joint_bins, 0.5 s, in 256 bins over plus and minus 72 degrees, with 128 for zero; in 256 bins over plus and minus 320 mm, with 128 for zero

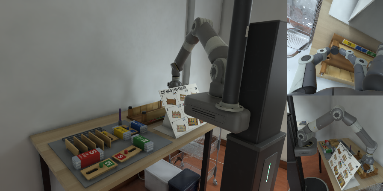R joints 28 49 8 87 -22 52 -152, 633 -238 104, 0 0 -100, -52 85 0, 26, tips 0 -26 176, 30 125 157, 0 23 178, -30 124 157. Torso joints 764. Base. Camera -404 749 493, 81 -54 -24, -55 -84 2

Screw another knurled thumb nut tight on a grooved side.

121 128 118 128 139 127 168 12 128 130 127 128 125 130 128 124 127 128 126 130 128 128 128 128
